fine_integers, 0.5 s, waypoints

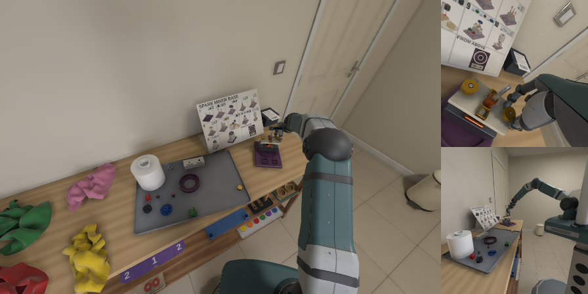R 789 17 126, 2 0 -100, 100 0 2, 0, tips 3 37 125, 29 59 125, 7 44 69. Base. Camera 19 190 780, 69 15 -71, 21 -98 0
78867,1726,12627,22109,22144,215,0,304,3677,12465,2880,5908,12497,655,4440,6909,0,0,0

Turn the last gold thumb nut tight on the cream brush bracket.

78892,1742,12623,22095,22162,228,0,1960,4872,11935,1937,4656,11936,655,4438,6830,1,0,2
